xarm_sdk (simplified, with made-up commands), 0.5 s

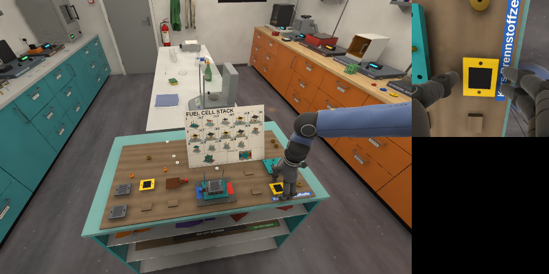R 563 -381 35, 0 -1 -100, -100 -8 0, 67, tips 0 -45 176, 15 45 178, -15 44 178. Base. Head -4 42. Camera 140 -14 757, 74 -4 -67, -6 -100 0
arm.set_servo_cartesian([562.7, -381.4, 34.9, 179.8, -0.5, -85.3])
arm.set_gripper_position(374)
arm.move_thumb(0.0, -45.3, 176.3)
arm.move_index(15.2, 44.5, 178.2)
arm.move_middle(-15.2, 44.0, 178.0)
base.move(0.0, 0.0, 0.0)
head.move(-3.6, 42.0)

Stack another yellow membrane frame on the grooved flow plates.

arm.set_servo_cartesian([562.6, -382.0, 32.1, 179.9, -0.5, -85.3])
arm.set_gripper_position(332)
arm.move_thumb(0.0, -40.8, 176.3)
arm.move_index(15.2, 40.0, 178.2)
arm.move_middle(-15.2, 39.6, 178.0)
head.move(-3.8, 42.0)
